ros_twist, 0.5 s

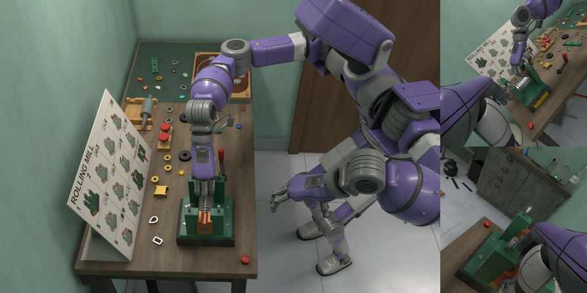R 601 76 132, -1 0 -100, 33 94 -1, 30, tips 15 24 124, 21 69 125, 4 69 124, -13 68 122. L 448 310 272, 0 0 -100, -77 64 0, 96, tips 15 12 123, 21 -106 124, 4 -106 125, -13 -107 122. Base. Camera 814 759 1095, -23 -63 -74, -94 35 -1

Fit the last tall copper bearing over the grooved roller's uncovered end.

right_twist: {linear: {x: 0.000, y: 0.000, z: 0.000}, angular: {x: 0.00, y: 0.00, z: 0.00}}
right_gripper: {position: 0.044}
right_thumb: {thumb_x: 0.000, thumb_y: -0.015, thumb_z: 0.000}
right_index: {index_x: 0.000, index_y: 0.013, index_z: 0.000}
right_middle: {middle_x: 0.000, middle_y: 0.013, middle_z: 0.002}
right_ring: {ring_x: 0.000, ring_y: 0.017, ring_z: 0.000}
left_twist: {linear: {x: 0.000, y: 0.000, z: 0.000}, angular: {x: 0.00, y: 0.00, z: 0.00}}
left_gripper: {position: 0.096}
left_thumb: {thumb_x: 0.000, thumb_y: 0.000, thumb_z: 0.000}
left_index: {index_x: 0.000, index_y: 0.000, index_z: 0.000}
left_middle: {middle_x: 0.000, middle_y: 0.000, middle_z: 0.000}
left_ring: {ring_x: 0.000, ring_y: 0.000, ring_z: 0.000}
cmd_vel: {linear: {x: 0.000, y: 0.000}, angular: {z: 0.000}}
